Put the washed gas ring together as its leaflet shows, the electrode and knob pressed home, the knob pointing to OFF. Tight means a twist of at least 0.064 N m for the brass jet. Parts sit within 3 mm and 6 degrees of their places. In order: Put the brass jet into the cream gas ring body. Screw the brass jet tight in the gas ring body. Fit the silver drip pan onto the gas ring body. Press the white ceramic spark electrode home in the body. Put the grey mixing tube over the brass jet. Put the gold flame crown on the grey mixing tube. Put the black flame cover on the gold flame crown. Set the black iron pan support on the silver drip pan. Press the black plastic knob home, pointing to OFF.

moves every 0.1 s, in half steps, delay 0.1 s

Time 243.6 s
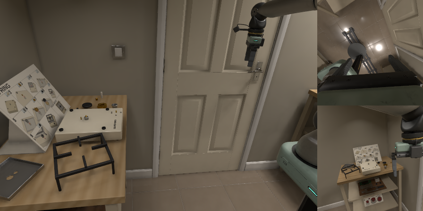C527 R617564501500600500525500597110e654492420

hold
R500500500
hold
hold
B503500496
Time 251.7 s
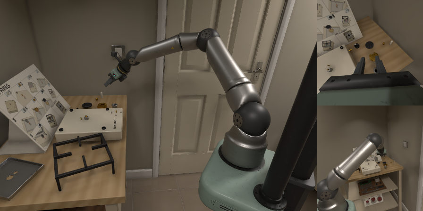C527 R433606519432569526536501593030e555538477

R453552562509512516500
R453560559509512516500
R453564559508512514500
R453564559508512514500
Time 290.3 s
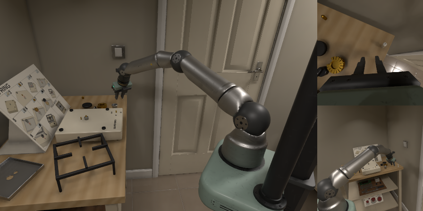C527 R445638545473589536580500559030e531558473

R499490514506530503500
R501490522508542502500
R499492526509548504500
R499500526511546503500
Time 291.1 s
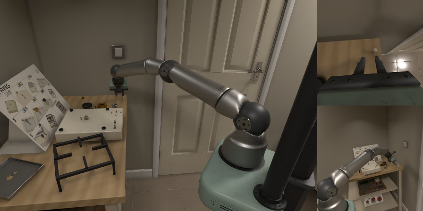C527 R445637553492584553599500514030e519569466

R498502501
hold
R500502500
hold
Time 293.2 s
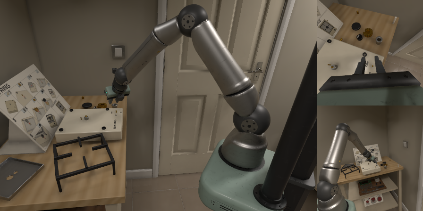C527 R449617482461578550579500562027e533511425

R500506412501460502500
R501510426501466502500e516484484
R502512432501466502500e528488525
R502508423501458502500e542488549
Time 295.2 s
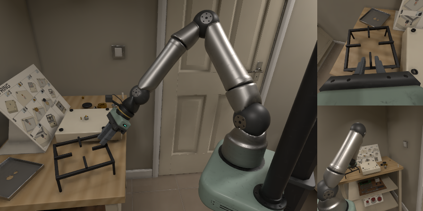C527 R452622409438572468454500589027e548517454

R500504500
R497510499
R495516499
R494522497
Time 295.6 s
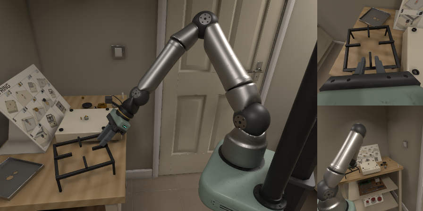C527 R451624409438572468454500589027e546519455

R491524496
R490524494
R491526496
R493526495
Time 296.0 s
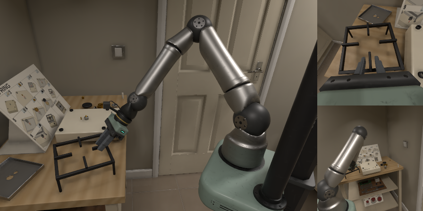C527 R449630408438572468454500589027e541523456

R494522497
R494518497
R495512499
R496508500
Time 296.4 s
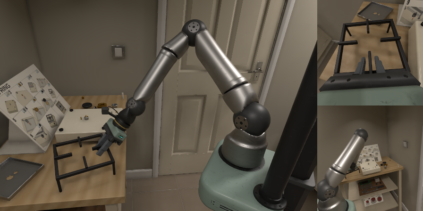C527 R448634407438572468454500589027e538526457

hold
hold
R501500497500500500473
hold
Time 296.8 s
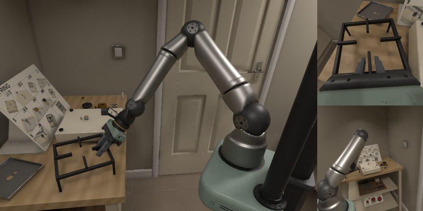C527 R448634407438572468454500589025e538526457

R500500500
hold
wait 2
R500494500
R500486500
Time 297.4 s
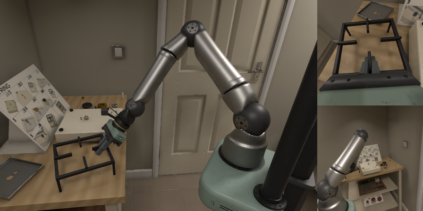C527 R448634407438572468454500589008e538526457

R500470500
R498454501502500503500
R500434504507502505500
R501418502512502505500
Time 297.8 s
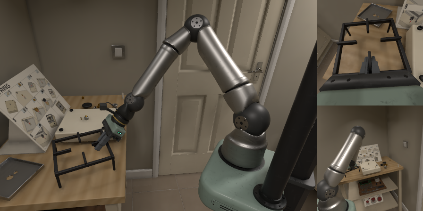C527 R448625407439574472455497589008e542517449

R501406502519504505500
R500400507524504505500
R498398508525504504500
R494402517525506504500
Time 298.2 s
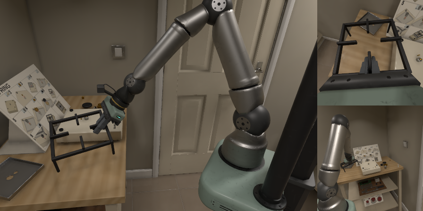C527 R448604409438577487457481588008e553500423

R487414533526506506500
R482432552526504506500
R478454577526504506500
R473470594526506506500
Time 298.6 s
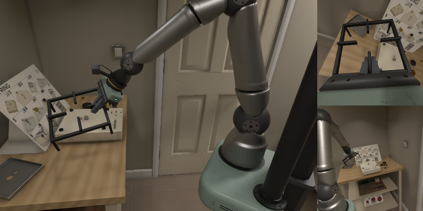C527 R445590420436577505461462584008e558495408

R469480603526506506500
R469484606526506506500
R471488609526506506500
R471490607526504506500
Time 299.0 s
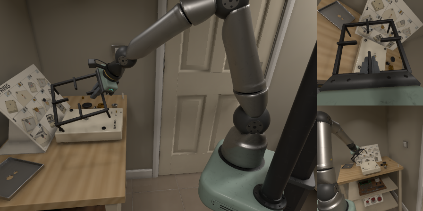C527 R438587444436573524465444576008e550498407

R471494607526504506500
R471498609528504505500
R472502608528504505500
R471504607528506505500
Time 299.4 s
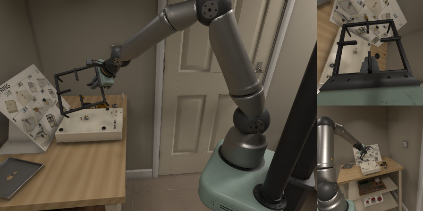C527 R431587468436565541468429563008e538504407

R471506607526506506500
R470508605526504506500
R475512609528504505500
R473516606528504505500
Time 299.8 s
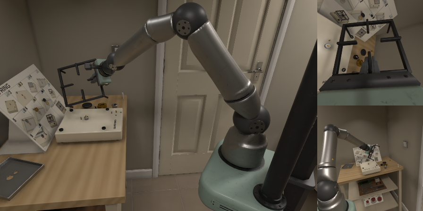C527 R424589492437554556472417548008e522515407

R473522601528504505500e418586501
R474526603528504505500
R475528600527504503500
R477528604527506503500
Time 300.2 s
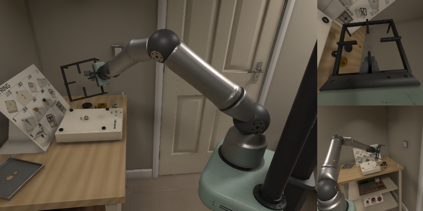C527 R417595514439540568474408530008e505536409

R476528602528506505500
R475528600528504505500
R480528593525504504500
R484528581523502503500
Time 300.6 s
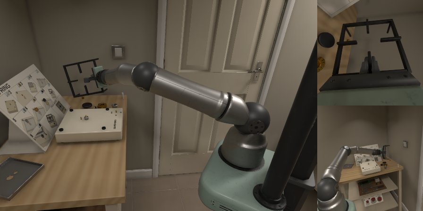C527 R411601536442524578477404512008e495564418

R487528558518500503500
R493524541511502503500
R499516522
R502508508502500503500
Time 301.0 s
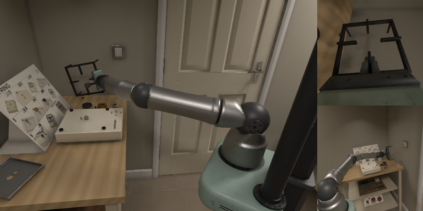C527 R408607545442517580477403504008e494580426

R504504502
R503500501502500503500
hold
hold
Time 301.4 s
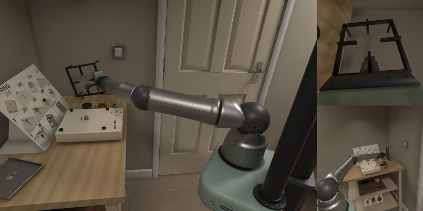C527 R408608545442516580477403503008e494581426

R503500501501500506500
R503504501501498506500
R502512499
R503512498
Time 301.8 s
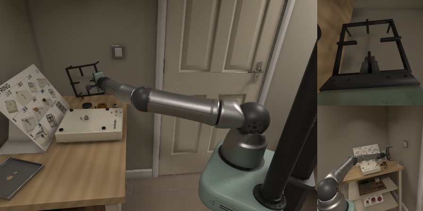C527 R408610545441516579478402503008e494583425

R502516499502498503500
R502516499
R504512500
R503502498
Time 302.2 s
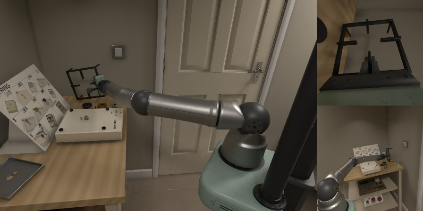C527 R409614545440515579478402502008e494587425

R508498498
R513498499
R521496497
R529496497
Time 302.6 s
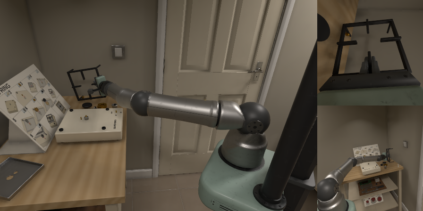C527 R412614545440515579478402502008e493586423

R536494495
R545494495
R549496493
R551496492
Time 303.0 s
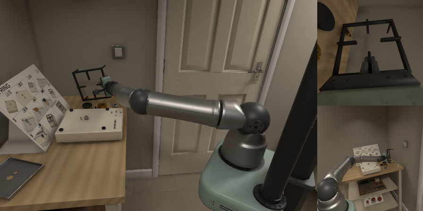C527 R421614543440515578478402502008e492581418

R553496492
R553496492e497486479
R553496495e498490480
R552494493e498492480
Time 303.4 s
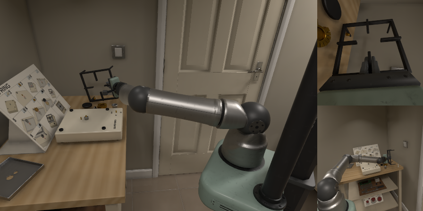C527 R433614542440515579478402502008e492577413

R552494493e499492482
R552496493e499492487
R552498493e499494487
R553494492e499494487
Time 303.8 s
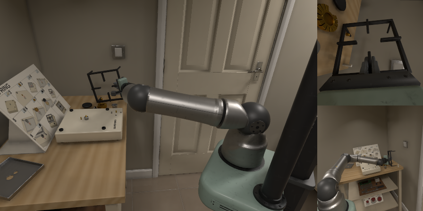C527 R444614540440515579478402502008e492574410

R554494494e500490493
R553496495e500492493
R545498495e500498496
R536496495e500498496
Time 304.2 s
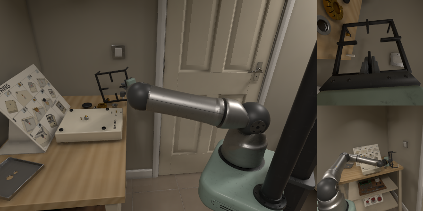C527 R456614539440515579478402502008e492572408

R529494497e500498496
R518496499e500500500
R509496499e500500500
Re500500500
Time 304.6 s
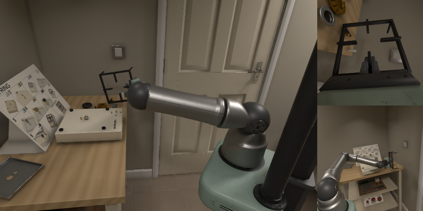C527 R460614539440515579478402502008e492572408

hold
hold
R496492498500500504500
R495486491e503478498
R494476478495500503500e510444494
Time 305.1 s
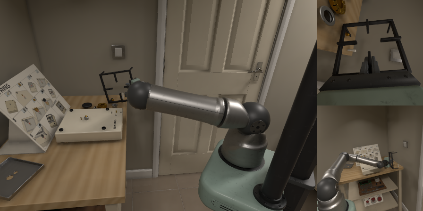C527 R459613538440515579478402502008e492569408

R496468465490498503500e515428482
R497458446484496505500e523412468
R499452431479496503500e536394458
R501448418476496502500e550382455
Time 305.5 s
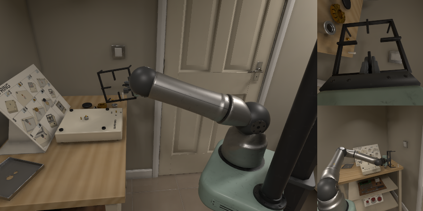C527 R459606529439524576477403512008e498548402

R503448413474496503500e566378458
R505446412474494503500e581380465
R505446412472494504500e595382473
R504446410472496504500e608386484
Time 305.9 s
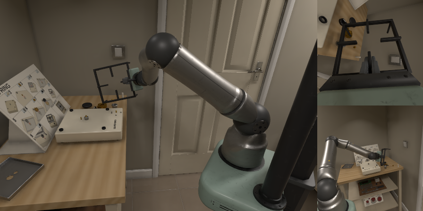C527 R460596509437540566475408531008e516521395

R504446410472494504500e623394496
R504450407471494503500e642402522
R504454410471496503500e650416543
R501460421477496504500e623444545
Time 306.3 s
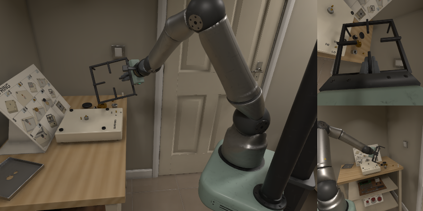C527 R462585489436554554472418549008e547499399

R498470429481494504500e592468535
R499478434481494504500e574480531
R500482447484496505500e555488528
R499486462489498504500e537494520
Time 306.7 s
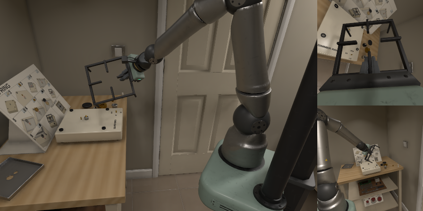C527 R463580474434562543470426560008e564493407

R496490465490498503500e528498516
R498490464490498503500e525498516
R499490466490500503500e522496510
R500490463490498503500e518498503
